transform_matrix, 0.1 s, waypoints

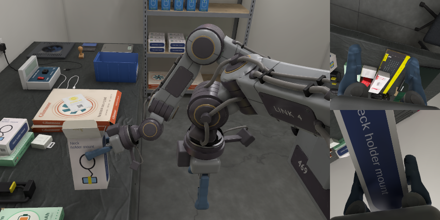R 554 -300 202, 92 3 -38, 7 97 23, 59. L 308 -46 326, 0 0 -100, 0 100 0, 72. Base. Camera 410 318 726, -7 -84 -53, -100 6 4
right matrix: -0.375 0.066 0.925 0.554 0.239 0.971 0.027 -0.300 -0.896 0.232 -0.380 0.202; gripper: 0.059
left matrix: -1.000 0.000 -0.001 0.308 0.000 1.000 -0.001 -0.046 0.001 -0.001 -1.000 0.326; gripper: 0.072
base: 0.000 0.000 0.000

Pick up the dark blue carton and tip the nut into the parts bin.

right matrix: -0.396 0.139 0.908 0.545 0.489 0.868 0.080 -0.310 -0.777 0.476 -0.412 0.216; gripper: 0.057
left matrix: -1.000 0.000 0.000 0.308 0.000 1.000 0.000 -0.047 0.000 0.000 -1.000 0.326
base: -0.001 0.000 0.000
